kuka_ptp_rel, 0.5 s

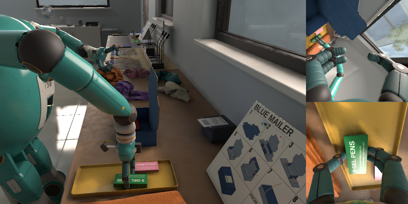R joints 92 67 -120 96 96 -44 -38, 435 -338 23, 0 0 -100, 15 99 -1, 48, tips 0 -33 146, 12 32 147, -12 32 147. L joints 12 84 -25 138 -54 -9 -16, 412 168 306, 68 -73 -8, 50 39 77, 46, tips 0 32 130, 12 -31 131, -12 -31 131. Torso joints 482. Base. Camera 427 -1025 576, 13 92 -38, 99 -14 0

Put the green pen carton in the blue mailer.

R: PTP_REL {A1 2.99, A2 1.93, A3 1.21, A4 1.75, A5 1.88, A6 -3.67, A7 -10.72}
R: GRIP(30.4)
R: SET_thumb({thumb_x 0.0, thumb_y 11.3, thumb_z -2.8})
R: SET_index({index_x 0.0, index_y -9.4, index_z -2.1})
R: SET_middle({middle_x 0.0, middle_y -8.6, middle_z -2.1})
L: PTP_REL {A1 -0.14, A2 -0.10, A3 0.06, A4 -0.05, A5 -0.08, A6 0.09, A7 0.02}
L: GRIP(45.8)
